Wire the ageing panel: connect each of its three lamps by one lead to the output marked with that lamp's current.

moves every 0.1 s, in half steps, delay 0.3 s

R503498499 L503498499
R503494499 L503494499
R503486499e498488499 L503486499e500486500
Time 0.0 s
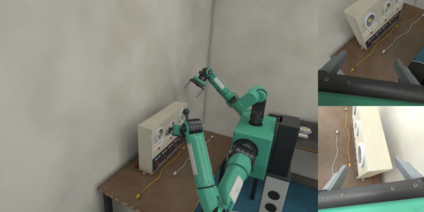C522 R566650683437567461424458550110e666679711 L526651512477563574596525508110e559690419

R503474499e500474500 L503474499e500474500
R503460499e498464499 L503462499e500460500
R504450500e492460499 L504450500e502448496
R502456501e492464499 L503454499e501454498
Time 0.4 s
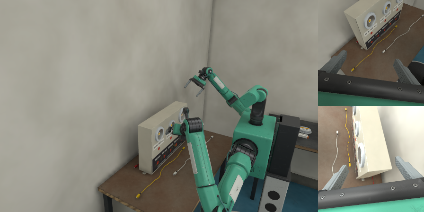C522 R566648683437567461424458550110e665678711 L526649512477563574596525508110e559689418

R502460501e496462500 L503460499e503458499
R503456499e498458499 L502458501e503454499
R503454499e500456500 L503454499e500454500
R503454499e498456499 L503452499e500454500
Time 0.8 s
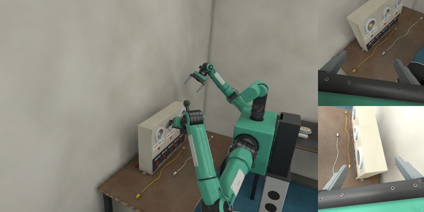C522 R566639683437567461424458550110e665669711 L526640512477563574596525508110e559679418

R503454499e498456499 L503454499e500454500
R503456499e500458500 L503456499e500456500
R503456499e498458499 L504456500e500456500
R503454499e498458499 L504454502e500454500
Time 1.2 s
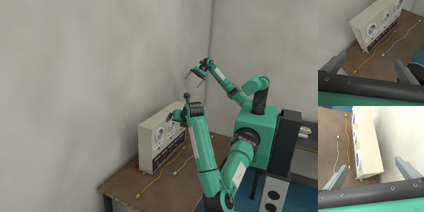C522 R566629683437567461424458550110e665660711 L526630512477563574596525508110e559670418

R503454499e498456499 L503454499e500452500
R503460499e500462500 L503460499e500460500
R504460500e498462499 L503460499e500460500
R503462499e500462500 L503462499e500462500
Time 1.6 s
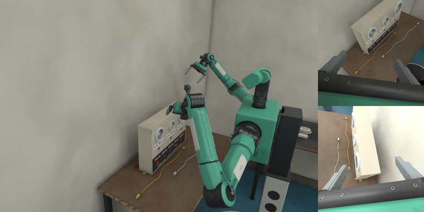C522 R566619683437567461424458550110e665650711 L526621513477563574596525508110e559660418

R502472501e504468502 L503470499e499472502
R503484499e504482500 L503484499
hold
hold
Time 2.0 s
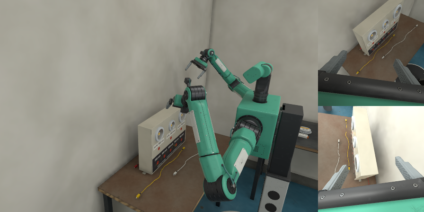C522 R566612683437568461424458550110e665642711 L526613512477563574596525508110e559652418

hold
hold
L504498500
B501501506
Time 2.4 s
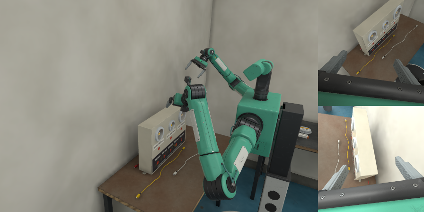C522 R566611683437567461424458550110e666639711 L526612512477563574596525508110e559651419

B505504521
R501498498 B509508539
B511510550
B512510552
B510509545
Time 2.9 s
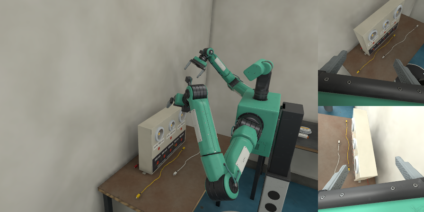C522 R564610682438567460424458549110e660639711 L526611511476563574596525509110e561651416

B506506529
hold
hold
hold
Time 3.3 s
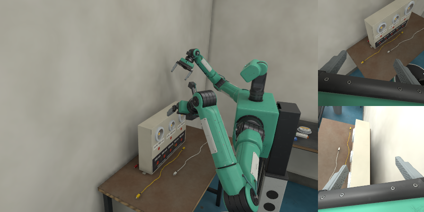C522 R536611663445568451416459536110e630639708 L526612488465563570594525525110e575651402

hold
hold
hold
hold
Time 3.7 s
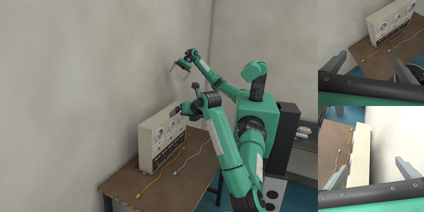C522 R535610661446567450416458535110e627639708 L528611486463563569593526526110e577651400

hold
hold
hold
R511508494494502498500
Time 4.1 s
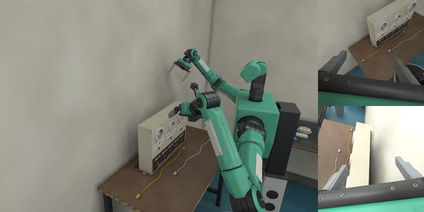C522 R534610661446568450416458535110e627639707 L527612486464563569593525526110e577651400

R519520484487504495500
R529532477480506490500
R534542475476506486500
R535550471471508482500
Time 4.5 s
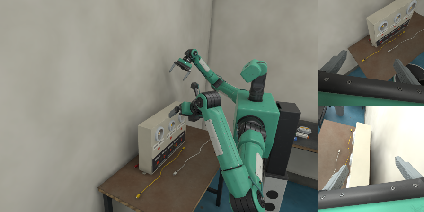C522 R535611661446567449416459536110e628640708 L527612486464563569593525526110e577651400

R534554469469508481500
R534554469469508481500
R534554469469510481500
R533552466470510483500
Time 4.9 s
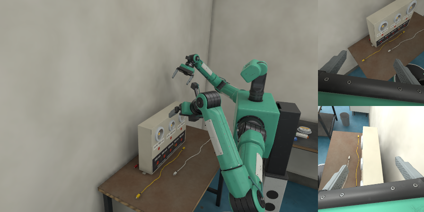C522 R542620655450563441415475546110e637645710 L527612486464563569593525526110e577651400

R531552465470508483500
R529552466469508481500
R526554467469510481500
R524554467471510482500
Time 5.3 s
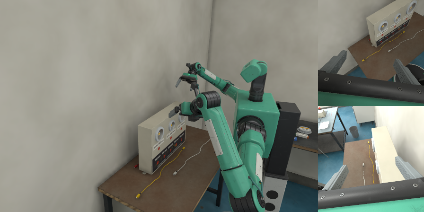C522 R548632648453555431417499556110e650649710 L527612486464563569593525526110e577651400

R525552465471510482500
R523552464471510482500
R519554464471510482500
R517554464472510480500
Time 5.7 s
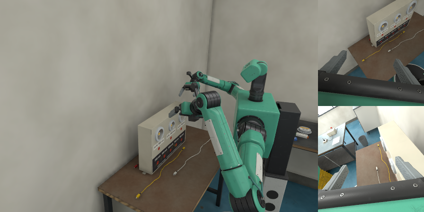C522 R554644641454544423423524559110e663649710 L527612486464563569593525526110e577650400

R514554465472510480500
R514556467472512480500
R512556466471512482494
R507556466471512482500
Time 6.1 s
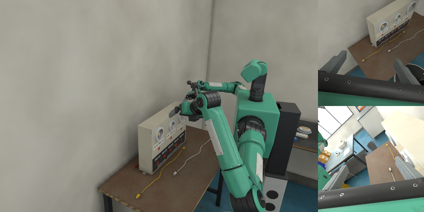C522 R558655633454533418433547557110e670648709 L527612486464563569593525526110e577650400

R505558465472512480490
R503558467474512479500e492526499
R502558468474514479493
R500556468474516479500
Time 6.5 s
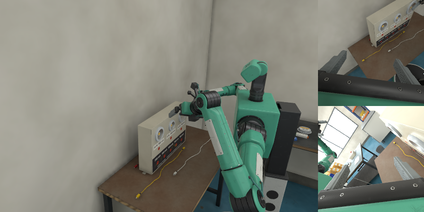C522 R560668626450522416446568550104e672651709 L527612486464563569593525526110e577650400

R498558469476516479494
R497556471477518478500
R495554470479520478494
R494552472479520476500
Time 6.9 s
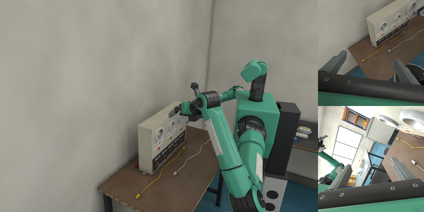C522 R559680619444514418463585539092e670658708 L527612486464563569593525526110e577650400

R494550472480520475495
R493550474482520475500
R493548475484522476494
R490546477485522474500
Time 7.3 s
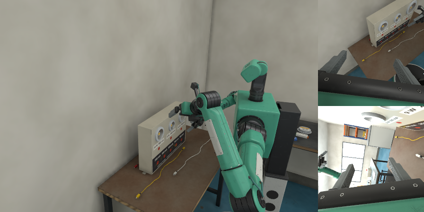C522 R558691613436511424481594529080e669669705 L527612486464563569593525526110e577650400

R489544478485522474494
R487544478485520474500
R487544478485520472494
R487542480487520473500
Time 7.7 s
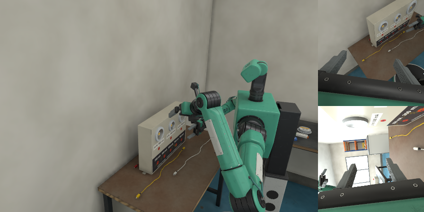C522 R556703606426515434505599516069e666679702 L527612486464563569593525526110e577650400

R487542480485522472494
R487540480485522472500
R485538479487520473494
R485538479488518471500
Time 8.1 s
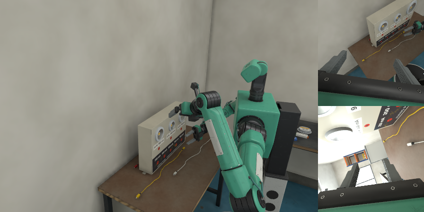C522 R552713602421523444526596503057e661688698 L527612486464563569593525526110e577650400

R485538479486518471495
R485536479486520471500
R485536479488520471494
R487536480488518471500
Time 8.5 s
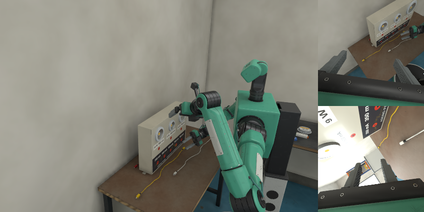C522 R549722597419535453545588488045e655697692 L527612486463563569593525526110e577650400

R486534481486518471500
R484534481486518471500e466538460
R484534481488518471500e465536460
R484532481489518469500e462530461
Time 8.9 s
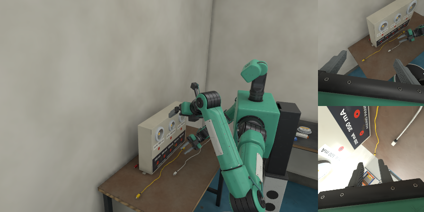C522 R545730592422548460560575472034e648706685 L527612486464563569593525526110e577650400

R484530481487518469500e461524463
R486532481487518469500e461522463
R486532481488518471500e462522465
R486530481488516471500e463520463
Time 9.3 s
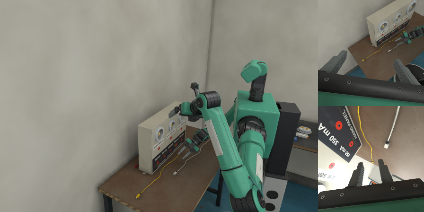C522 R541738588429562465570556457034e641713677 L527612486464563569593525526110e577650400

R486530481487516469500e463518463
R484530481487518469500e461514463
R484530481487518469500e464514462
R486528481488516471500
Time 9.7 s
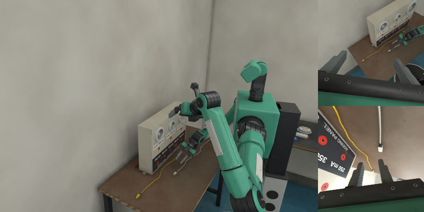C522 R538744584439572467574538445034e633718669 L527612486464563569593525526110e577650400

R490526483489514474500
R493518486491512479500
R496510490493508484500
R500504494497504492500
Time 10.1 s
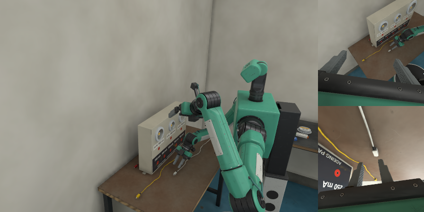C522 R534751580453582467572515433034e625721661 L527612486463563569593525526110e577650400

hold
R502498501500500500500
R501498503
R502502501
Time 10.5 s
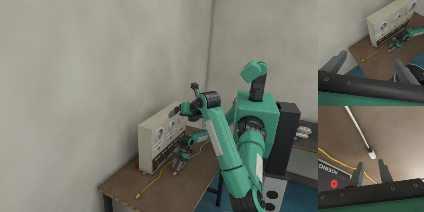C522 R533755576462586465568500427034e622722657 L527612486464563569593525526110e577650400

R502514496500498500500
R501526492
R501532492499498502500
R502532494499498502500
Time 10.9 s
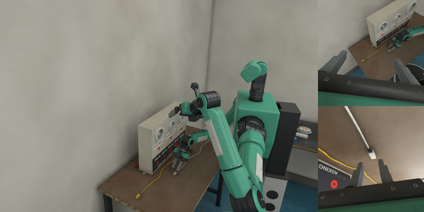C522 R533755576462586465568500427034e622722657 L527612486464563569593525526110e577650400

R503528499
R502520501
R502510501
R502510501501500498497
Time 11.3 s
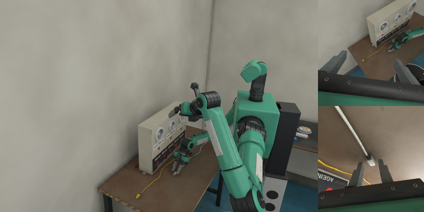C522 R532761575463586465569500428034e623723655 L527612486464563569593525526110e577650400

hold
R500510504
hold
hold
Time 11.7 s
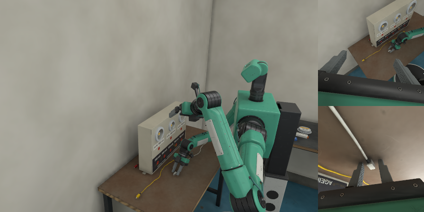C522 R533763574463585464570500428031e623724655 L527612486463563569593525526110e577650400

R501506503500500500491
R501500503500500500469
hold
hold
hold
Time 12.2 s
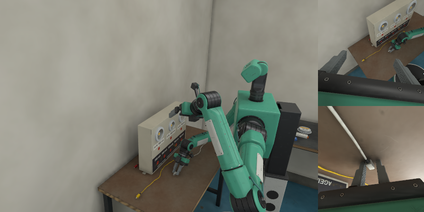C522 R533763574463585463570499428023e623724655 L527612485463563569593525526110e577650400

R502498501
R502482501500502500500
R500466500500504500500
R497456503500516500500
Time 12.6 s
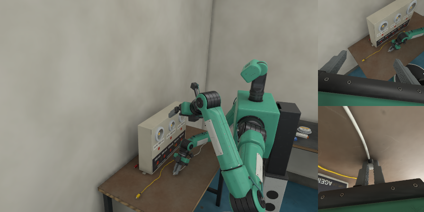C522 R532763575463585463570499428012e623724655 L527612486464563569593525526110e577650400

R495458502500526500500
R493466501500532500500
R490474503500536500500
R490482503500536500500
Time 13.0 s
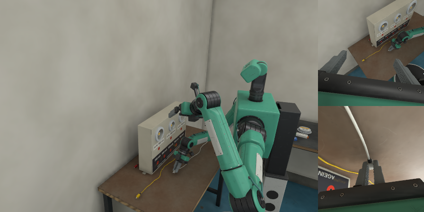C522 R532757575461586466566499425012e622723654 L527612486464563569593525526110e577650400

R491486505500536500500
R491488505500536500500
R490492504499534502500
R488496504499534502500
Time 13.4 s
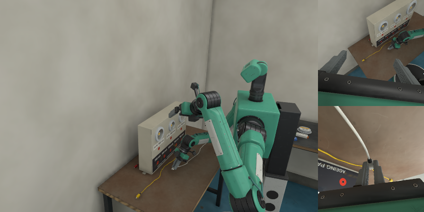C522 R530752575454586476545499411012e622727648 L527612486464563569593525526110e577650400

R488496504500536500500
R488496504500536500500
R489498506500534500500
R489500506500534500500
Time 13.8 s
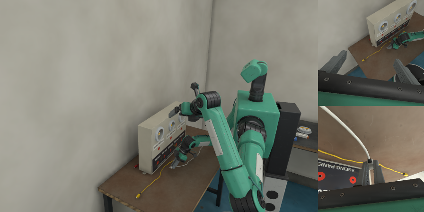C522 R527750576450586487523499403012e623730640 L527612486464563569593525526110e577650400

R486500507500536500500
R484502508500536500500e482500460
R483500510500534500500
R480500511502534501500
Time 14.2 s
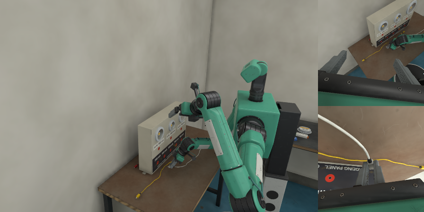C522 R524750577449586502494499400012e621732630 L527612486464563569593525526110e577650400

R478502513500536500500
R474500515500534500500
R473500519500528500500
R473498519500520500500
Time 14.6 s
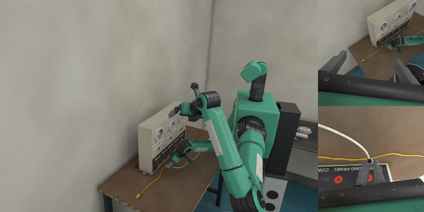C522 R519751579451586516468499405012e618732622 L527612486464563569593525526110e577650400

R475498518499510502500
R485498511
hold
R502496501500500500500
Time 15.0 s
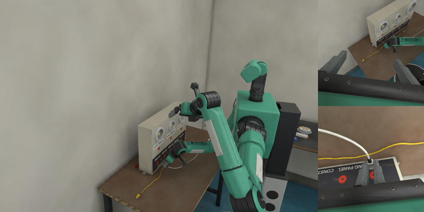C522 R513751582456586526448499414012e613730615 L527612485464563569593525526110e577650400

hold
hold
R498498504
R494496509
